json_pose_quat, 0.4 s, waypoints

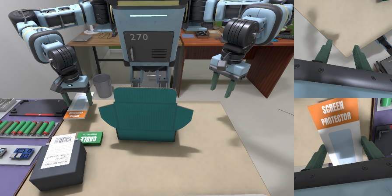R 455 -289 873, 1 1 -100, 9 -100 -1, 81. L 470 280 958, 1 1 -100, -80 -60 -1, 50. Base. Camera 949 25 1293, -79 -4 -62, -4 100 -1
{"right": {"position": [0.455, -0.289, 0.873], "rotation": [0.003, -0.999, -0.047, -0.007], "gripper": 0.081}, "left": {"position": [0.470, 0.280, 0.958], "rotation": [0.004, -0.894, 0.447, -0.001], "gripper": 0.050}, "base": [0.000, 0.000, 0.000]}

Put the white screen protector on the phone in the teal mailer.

{"right": {"position": [0.458, -0.200, 0.909], "rotation": [-0.005, -0.961, -0.275, -0.011], "gripper": 0.071}, "left": {"position": [0.467, 0.301, 0.962], "rotation": [0.003, -0.906, 0.424, 0.002]}}
